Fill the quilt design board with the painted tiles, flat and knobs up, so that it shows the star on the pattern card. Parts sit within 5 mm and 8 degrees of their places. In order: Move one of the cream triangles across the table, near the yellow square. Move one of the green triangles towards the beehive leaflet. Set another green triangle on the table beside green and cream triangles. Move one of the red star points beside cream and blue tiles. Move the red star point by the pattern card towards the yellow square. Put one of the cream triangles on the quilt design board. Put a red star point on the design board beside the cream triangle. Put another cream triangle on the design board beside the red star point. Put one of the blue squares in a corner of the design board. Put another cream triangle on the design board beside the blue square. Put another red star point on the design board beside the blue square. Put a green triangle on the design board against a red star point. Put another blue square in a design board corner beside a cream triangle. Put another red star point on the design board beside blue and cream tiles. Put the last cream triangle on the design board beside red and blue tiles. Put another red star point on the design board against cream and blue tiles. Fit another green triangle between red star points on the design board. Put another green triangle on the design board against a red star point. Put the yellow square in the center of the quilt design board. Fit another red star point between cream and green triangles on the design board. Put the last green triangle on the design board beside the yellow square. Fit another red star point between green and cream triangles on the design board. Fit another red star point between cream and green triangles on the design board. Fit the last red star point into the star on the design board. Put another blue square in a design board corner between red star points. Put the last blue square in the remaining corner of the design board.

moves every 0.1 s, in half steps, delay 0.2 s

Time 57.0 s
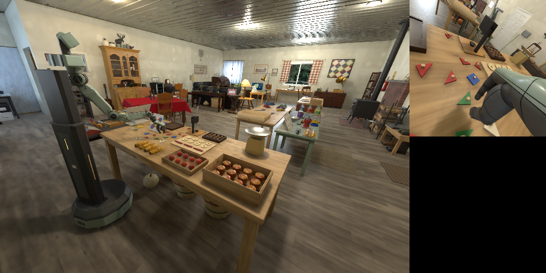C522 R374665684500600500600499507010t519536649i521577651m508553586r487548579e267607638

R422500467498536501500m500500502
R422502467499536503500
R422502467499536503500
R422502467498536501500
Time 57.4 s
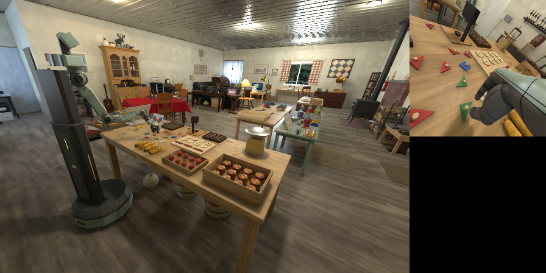C522 R357664676501600501598499480010t519536649i521577651m508553589r487548580e253614633

R422502467498536501500
R422502467499534503500
R425502468499534503500
R432504469497532503500
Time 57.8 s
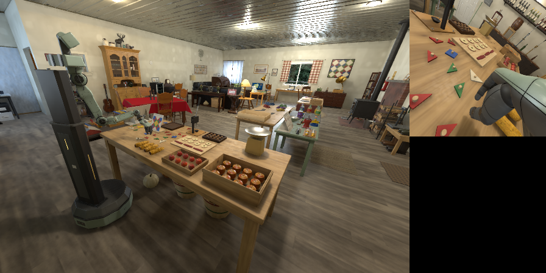C522 R340664669501600501589499455010t519536649i521577651m508553589r487548580e241617628

R440504474497528503500
R454502481499520503500
R470502487499514503500
R487500495
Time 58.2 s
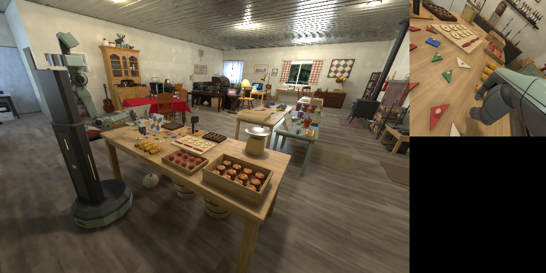C522 R327665663501600500578500438010t519536649i521577651m508553589r487548580e234619624

hold
hold
R500502500500500500500
hold
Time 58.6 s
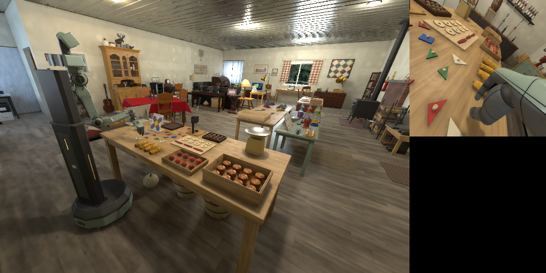C522 R325665663500600500576500435010t519536649i521577651m508553589r487548580e234619624

hold
B503500500
B512500500
R501500502 B526500500
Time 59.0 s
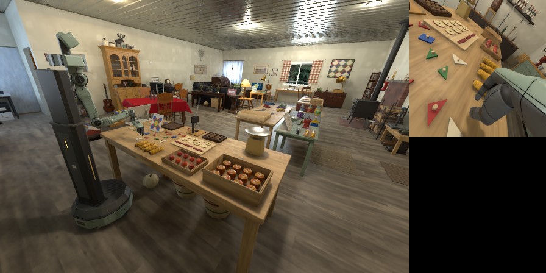C522 R325665663500600500576500435010t519536649i521577651m508553589r487548580e234619624

B538500500
B543500500
B539500501
B529500501
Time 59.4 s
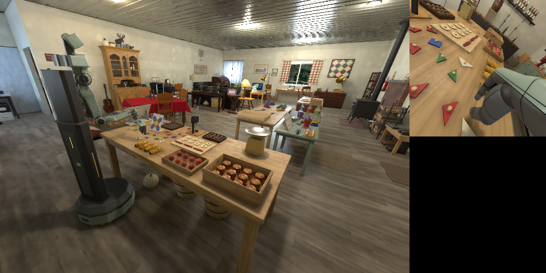C522 R329665677500600500576500435010t519536649i521577651m508553589r487548580e238619638

B514500500
hold
hold
hold
